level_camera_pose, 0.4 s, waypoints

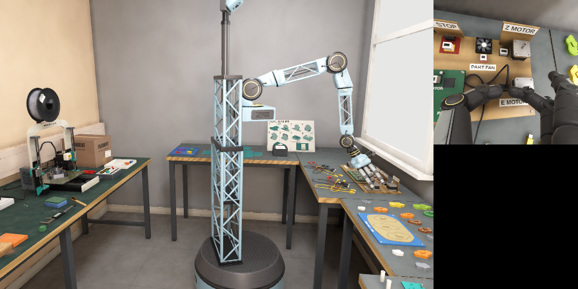R 919 588 1674, 50 83 -25, -19 -17 -97, 9, tips 0 -18 158, 30 95 177, 0 15 161, -30 95 176. Base. Camera 635, 0 21 98, 100 0 0
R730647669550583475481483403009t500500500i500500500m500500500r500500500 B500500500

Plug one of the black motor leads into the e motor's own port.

R729649668549581468482473405000t500520487m500469477
